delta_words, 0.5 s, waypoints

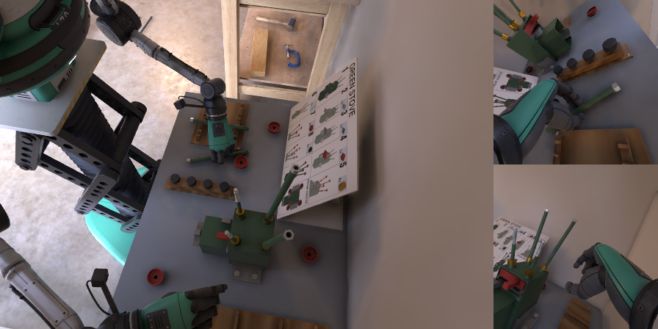R -53 653 89, 66 64 39, 69 -72 3, 20, tips 15 23 124, 15 71 125, 7 43 74, -10 40 66, -21 39 60. L -79 867 524, -1 100 1, -19 -1 98, 14, tips 15 -32 124, 24 -61 125, 7 -61 125, -10 -40 66, -21 -39 60. Base. Camera 883, 2 87 49, 100 -2 0

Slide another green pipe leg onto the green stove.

R right 0 open 1t500500500i500500500m500500500r500500500l500500500 L right 0 tipaway 0 close 14t500489497i499508498m499507498r500500498l500500498 B500500500
